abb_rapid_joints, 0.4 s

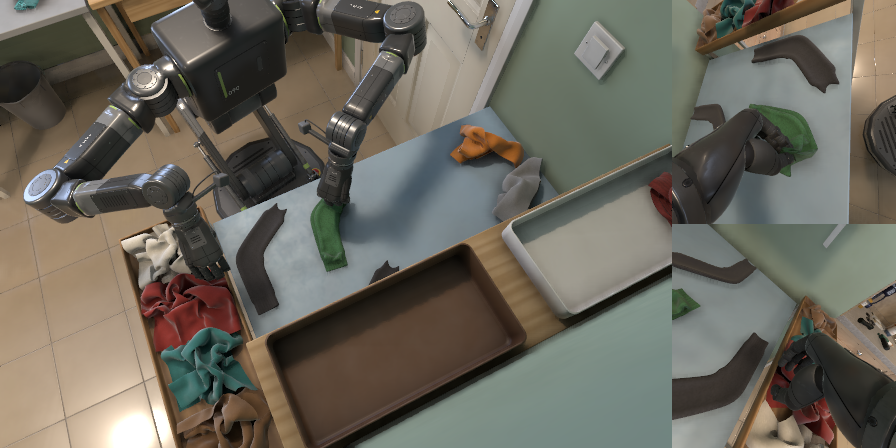R joints 90 72 -63 121 -114 88 -123, 478 -333 132, 0 0 -100, 98 -21 0, 30, tips 15 24 124, 21 69 125, 4 70 125, -12 70 121, -28 72 109. L joints 112 22 -100 94 100 -64 6, 483 -2 73, -12 25 -96, -40 87 28, 0, tips 14 -37 125, 21 -52 126, 5 -51 126, -13 -47 121, -28 -49 110. Torso joints 191. Base. Camera 902 -295 1043, -33 23 -92, 62 78 -3
T_ROB_R: MoveAbsJ [90.5,72.4,-63.4,121.2,-114.1,88.1,-122.8], vmax, fine, tool0;
T_ROB_R: g_MoveTo 30.3;
T_ROB_R: Set_thumb [15.1,24.0,124.0];
T_ROB_R: Set_index [20.7,68.8,125.1];
T_ROB_R: Set_middle [4.2,69.6,125.4];
T_ROB_R: Set_ring [-12.4,70.2,121.3];
T_ROB_R: Set_little [-27.7,72.1,109.0];
T_ROB_L: MoveAbsJ [112.5,21.6,-100.0,93.9,100.3,-63.7,6.1], vmax, fine, tool0;
T_ROB_L: g_MoveTo 0.0;
T_ROB_L: Set_thumb [13.9,-37.4,124.9];
T_ROB_L: Set_index [20.6,-52.5,126.1];
T_ROB_L: Set_middle [4.5,-50.8,125.8];
T_ROB_L: Set_ring [-12.5,-46.8,121.3];
T_ROB_L: Set_little [-27.6,-48.7,109.6];
Set_torso [191.4];
Set_base [0.0,0.0,0.0];

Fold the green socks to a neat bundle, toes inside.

T_ROB_R: g_MoveTo 30.0;
T_ROB_R: Set_thumb [15.3,23.9,124.0];
T_ROB_R: Set_index [20.8,68.8,125.1];
T_ROB_R: Set_middle [4.2,69.5,125.5];
T_ROB_R: Set_little [-27.6,72.3,109.0];
T_ROB_L: MoveAbsJ [112.6,10.8,-101.7,80.5,102.8,-71.4,9.2], vmax, fine, tool0;
T_ROB_L: Set_thumb [18.6,-70.0,109.6];
T_ROB_L: Set_index [19.2,-33.9,118.0];
T_ROB_L: Set_middle [4.9,-41.4,121.0];
T_ROB_L: Set_ring [-12.5,-46.7,121.3];
T_ROB_L: Set_little [-27.5,-48.7,109.6];
Set_base [0.2,0.1,0.0];
